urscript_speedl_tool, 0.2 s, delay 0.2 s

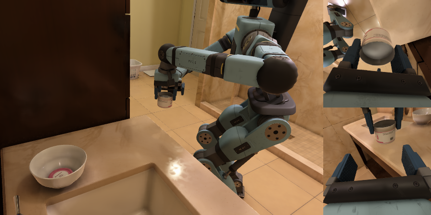R 70 403 1011, -5 0 -100, -100 0 5, 94. L 40 383 892, 1 100 0, -100 1 5, 62. Camera 1396, 3 44 90, 100 -6 0

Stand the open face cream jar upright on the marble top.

speedl(in_tool([0.000, -0.001, -0.036, 0.00, 0.00, 0.00]), a=5) # right
rq_move(1) # right
speedl(in_tool([0.142, 0.146, 0.098, 0.00, 0.01, 0.00]), a=5) # left
rq_move(112) # left
